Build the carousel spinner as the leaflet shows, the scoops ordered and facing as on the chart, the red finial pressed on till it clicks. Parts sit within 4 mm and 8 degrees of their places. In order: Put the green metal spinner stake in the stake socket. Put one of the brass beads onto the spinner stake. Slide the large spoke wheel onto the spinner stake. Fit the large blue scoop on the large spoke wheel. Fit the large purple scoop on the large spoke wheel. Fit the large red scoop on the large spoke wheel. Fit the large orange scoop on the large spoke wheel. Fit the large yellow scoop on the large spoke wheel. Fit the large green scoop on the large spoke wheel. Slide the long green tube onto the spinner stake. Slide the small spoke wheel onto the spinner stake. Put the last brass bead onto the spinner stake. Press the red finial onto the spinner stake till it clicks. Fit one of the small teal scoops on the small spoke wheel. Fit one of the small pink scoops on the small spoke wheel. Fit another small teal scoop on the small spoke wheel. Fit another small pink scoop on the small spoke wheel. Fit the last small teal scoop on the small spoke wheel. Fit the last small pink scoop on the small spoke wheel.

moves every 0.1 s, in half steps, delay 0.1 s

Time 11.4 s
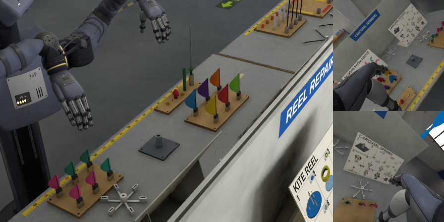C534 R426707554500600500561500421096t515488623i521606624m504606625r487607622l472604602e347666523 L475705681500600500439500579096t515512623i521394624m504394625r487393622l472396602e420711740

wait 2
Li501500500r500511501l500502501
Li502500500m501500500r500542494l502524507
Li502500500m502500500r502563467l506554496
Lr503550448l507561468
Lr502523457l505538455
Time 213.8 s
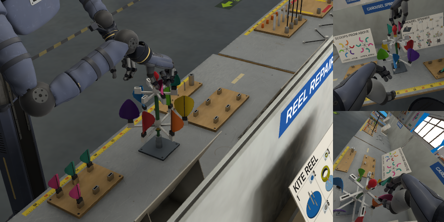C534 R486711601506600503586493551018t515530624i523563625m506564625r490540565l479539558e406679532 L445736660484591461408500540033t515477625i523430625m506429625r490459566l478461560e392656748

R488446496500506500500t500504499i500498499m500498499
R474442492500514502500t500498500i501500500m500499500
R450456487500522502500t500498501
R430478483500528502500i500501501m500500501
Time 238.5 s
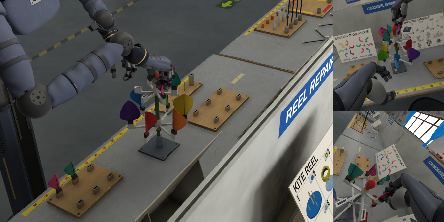C534 R486712601510599505591489540000t515541624i524551625m505551625r490543556l478542551e403680532 L445736660484591461408500540033t515477625i523430625m506429625r490459566l478461560e392656749

R502498502
hold
hold
hold
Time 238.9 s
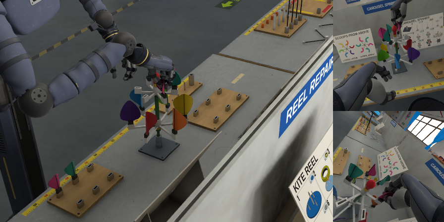C534 R487712601510599505589489543000t515541624i524551625m505551625r490543556l478542551e405679531 L445736660484591461408500540033t515477625i523430625m506429625r490459566l478461560e392656748

Rt501512496i498493498m500495498
Rt500504499i499498499m500498499
Rt500499500i500501500m500501500
Rt500498500i501505501m500502500
Rt501498500i500502500m500504500
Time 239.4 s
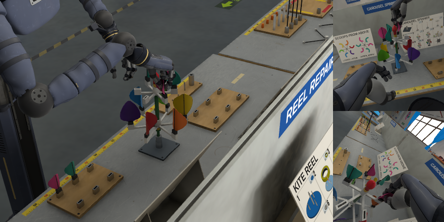C534 R487712601510599505589489543000t514539624i523550625m505552625r490543556l478542551e405679531 L445736660484591461408500540033t515477625i523430625m506429625r490459566l478461560e392656748

Rt501497499i501507500m500505500
Rt501490500i502515500m500510500r500498503l501499504
Ri501516500r500499503l500499503
Rt500495500i500509499m501506500r500498506l501498505
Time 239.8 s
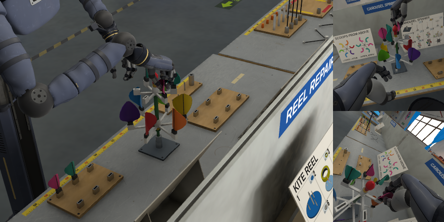C534 R487712601510599505589489543007t515534624i524556626m505558625r490543557l478541551e405679531 L445736660484591461408500540033t515477625i523430625m506429625r490459566l478461560e392656748

Ri499502500l500499503
R500498498t500501500i499499500r500500502
R498494498r500500502l500500502
R498486498r500499504l501499504
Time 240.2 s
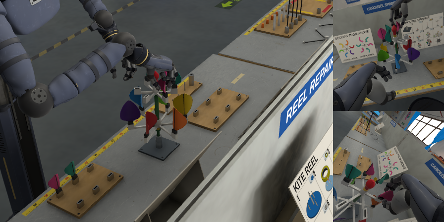C534 R487712601510599505589489543020t515529624i524565626m506564625r490541562l478540556e405679531 L445736660484591461408500540033t515477625i523430625m506429625r490459566l478461560e392656748

R498474498t500505499i500497499m500497499r500499503l501500503
R494460496500502500500t500502500i500498500m500499500r500500502l501500502
R484446492500508500500t500504499i500497499m500498499l501500500
R470440486500512502500t501508498i499496499m500496499r500500497l500500497
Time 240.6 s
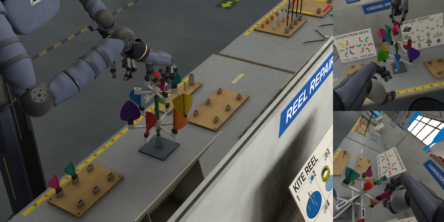C534 R486707601510599505590489543015t515532624i524562625m506562625r490540566l479539560e405678530 L445736660484591461408500540033t515477625i523430625m506429625r490459566l478461560e392656748

R452452479500518502500t500499500i500501500m500500501r501500500l501500500
R438474473500522502500i500502501m500501501r500500501l500500501
R422502467500524504500
R412522463500526504500m500501500
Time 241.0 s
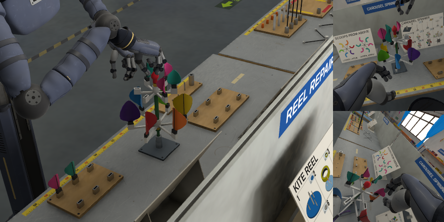C534 R476697597510599504594489531013t515534623i523562625m506561625r490540565l479539559e401679527 L445736660484591461408500540033t515477625i523430625m506429625r490459566l478461560e392656748

R414534463500528504500t500499501
R418540465500528504500
R418548465500526504500e414508481
R418554465498526504500e412504481
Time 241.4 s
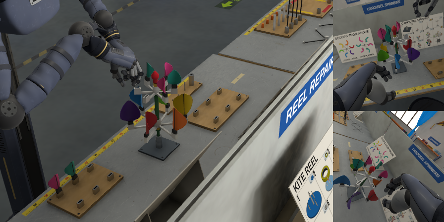C534 R458703589508600503599491511016t515531624i523563626m506562625r490540566l479539560e384683523 L445736660484591461408500540033t515477625i523430625m506429625r490459566l478461560e392656749

R422558467498528504500e412502487
R426558469500528504500
R426562469500526504500
R426566469500526504500
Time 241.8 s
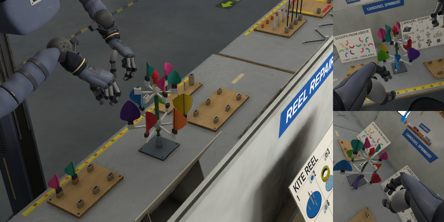C534 R441715582506600502599494491016t515531625i523563626m506562625r490540566l479539560e364683520 L445736660484591461408500540033t515477625i523430625m506429625r490459566l478461560e392656749

R428568469500528504500
R434568471498528504500
R438572473498526504500e446488505
R440576475500526504500e454488507
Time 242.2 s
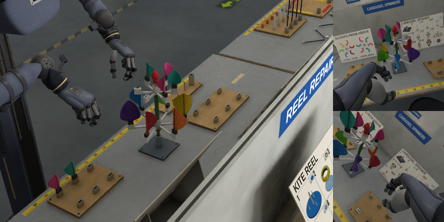C534 R425729575504600501596497471016t515531625i523563626m506562625r490540566l479539560e347680520 L445736660484591461408500540033t515477625i523430625m506429625r490459566l478461560e392656749

R446578477500526504500e462496512
R456578480500526502500e470504520
R468576486500522502500
R478570492500518502500
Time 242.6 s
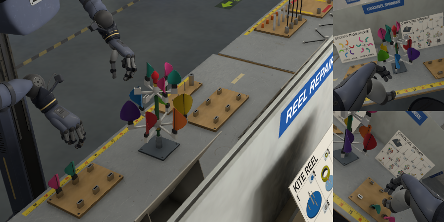C534 R413746570501600500588499453016t515531625i523563626m506562625r490540566l479539560e339679522 L445736660484591461408500540033t515477625i523430625m506429625r490459566l478461560e392656749

R488550494500512502500
R494528498500506502500
hold
R500502500
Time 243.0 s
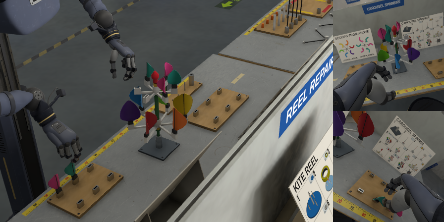C534 R410757569500600501583500445016t515531625i523563626m506562625r490540566l479539560e337681527 L445736660484591461408500540033t515477625i523430625m506429625r490459566l478461560e392656749

hold
hold
R500512500
R500524498
R500536498
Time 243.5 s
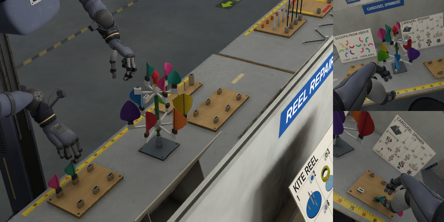C534 R410759569500600500583500445016t515531625i523563626m506562625r490540566l479539560e337682527 L445736660484591461408500540033t515477625i523430625m506429625r490459566l478461560e392656749

R500544496
R500536498500502500500
R500520500e508506504
R500508500
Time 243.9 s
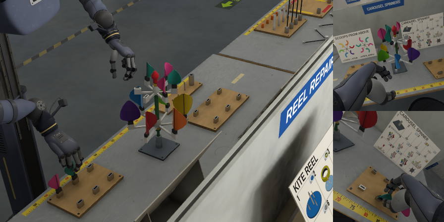C534 R410767569500600500583500444016t515531625i523563626m506562625r490540566l479539560e338684530 L445736660484591461408500540033t515477625i523430625m506429625r490459566l478461560e392656749

hold
hold
Rt500505500i500495500m500496500
Rt500506500m500495500
Rt500506500i500494500m500495500
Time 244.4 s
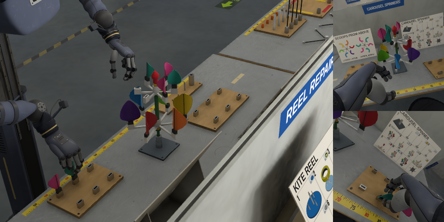C534 R410768569500600500583500444014t515532625i523562626m506561625r490540566l479539560e339684530 L445736660484591461408500540033t515477625i523430625m506429625r490459566l478461560e392656749

Rt500506500i500494500m500495500
Rt500505500i500494500m500495500
Rt500505500i500494500m500494500
Rt500505499i500497499m500498499
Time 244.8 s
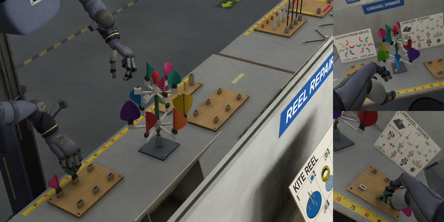C534 R410768569500600500583500444000t515540625i524554626m506555626r490540566l479539560e339684530 L445736660484591461408500540033t515477625i523430625m506429625r490459566l478461560e392656749

Rt501509497i499496498m500497498r500500498l500500498
Rt501514495i499495497m500496497r500500497l501500497
Rt501512495
Ri498493497m499494497r500500497l501501497
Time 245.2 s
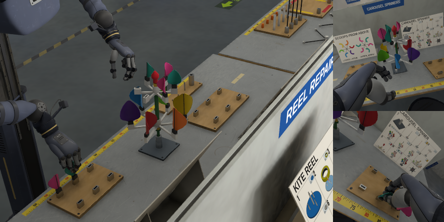C534 R410768569500600500583500444000t515542625i524553626m507553625r490540564l479539558e339684530 L445736660484591461408500540033t515477625i523430625m506429625r490459566l478461560e392656749

R500498500t501513495i498492497m499493497r500500497
R500490500t502516494i497491497m499492496l500500498
R500478500t502517493r500500497l500500498
R502458502l500500498
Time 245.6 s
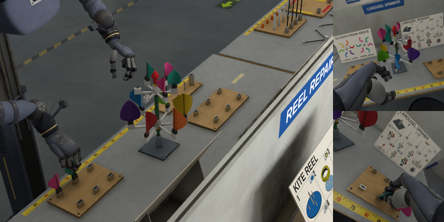C534 R410767569500600500583500444000t515542624i524552625m506553625r490540561l479540555e339684530 L445736660484591461408500540033t515477625i523430625m506429625r490459566l478461560e392656749

R504438504r500501497l500501498
R510420506498498498500
R518410510e506492484
R528410516498498498500r500501498l500501498
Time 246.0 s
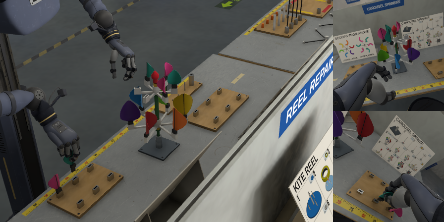C534 R411754569501600500583500444000t515542624i523552626m506553625r490541558l478540553e337681527 L445736660484591461408500540033t515477625i523430625m506429625r490459566l478461560e392656749

R536416520
R544420526500498498500
R552422531500498498500r499502499
R560426535498498498500e560540539
